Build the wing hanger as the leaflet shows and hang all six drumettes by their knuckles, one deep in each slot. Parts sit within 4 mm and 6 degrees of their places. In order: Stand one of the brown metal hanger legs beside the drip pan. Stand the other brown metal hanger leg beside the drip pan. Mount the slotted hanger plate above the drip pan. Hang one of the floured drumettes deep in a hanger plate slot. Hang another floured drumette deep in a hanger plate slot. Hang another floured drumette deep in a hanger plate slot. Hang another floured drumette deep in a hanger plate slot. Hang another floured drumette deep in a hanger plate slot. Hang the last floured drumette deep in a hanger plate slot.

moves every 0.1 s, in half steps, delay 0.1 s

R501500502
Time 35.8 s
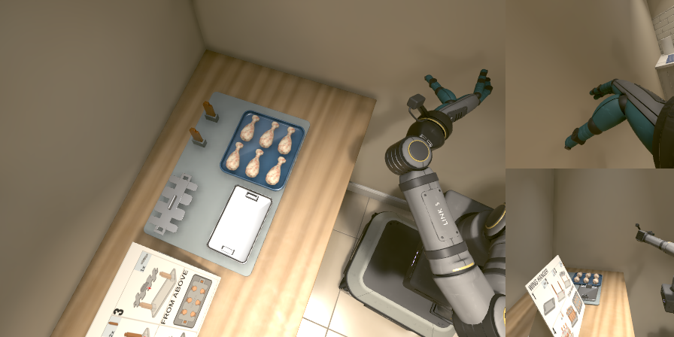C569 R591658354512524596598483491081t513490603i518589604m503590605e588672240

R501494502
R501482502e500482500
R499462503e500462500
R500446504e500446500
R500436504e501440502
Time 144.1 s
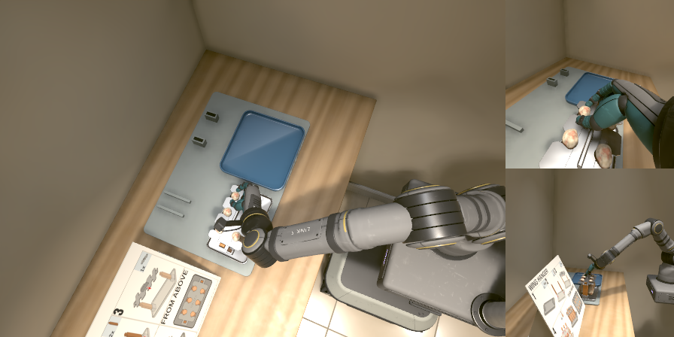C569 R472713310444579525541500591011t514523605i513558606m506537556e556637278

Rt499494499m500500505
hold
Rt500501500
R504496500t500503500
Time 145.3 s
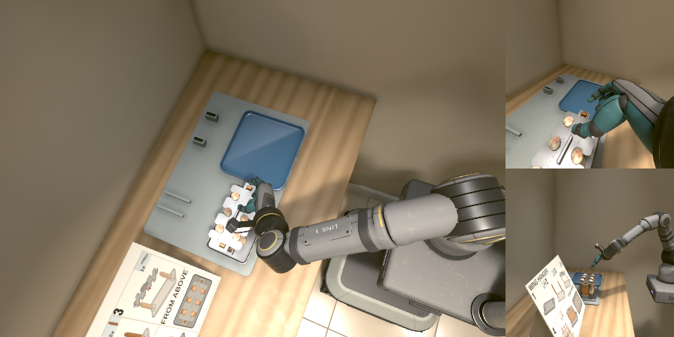C569 R481697306444579525541500591036t513506604i513574605m506537562e567627279

R530438489
R519458495
hold
hold
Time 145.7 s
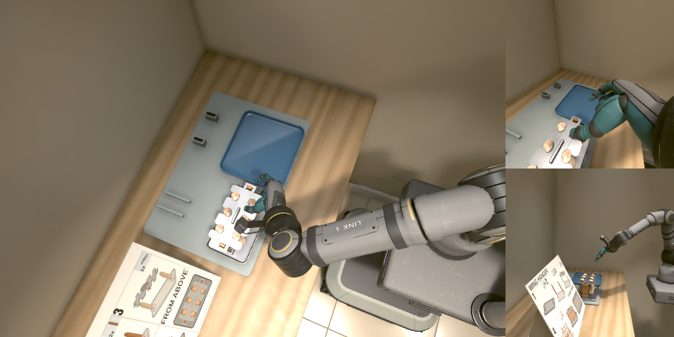C569 R486687304444579525541500591042t513502604i513577605m506537562e575623281

hold
hold
hold
hold
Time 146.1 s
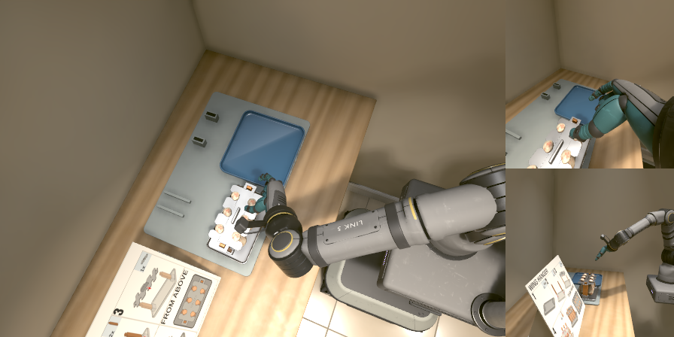C569 R486686304444579525541500591042t513502604i513577605m506537562e576622281

hold
hold
hold
hold
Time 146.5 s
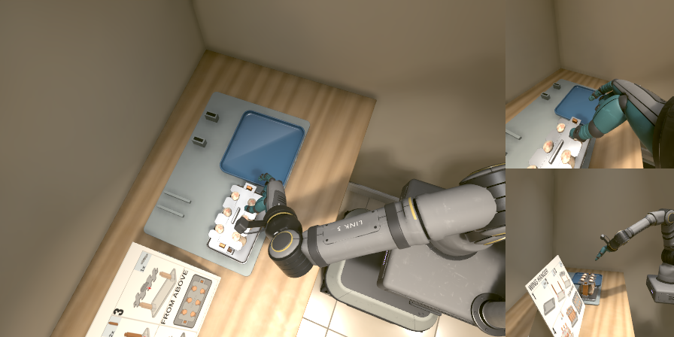C569 R486686304444579525541500591042t513502604i513577605m506537562e576622281

done
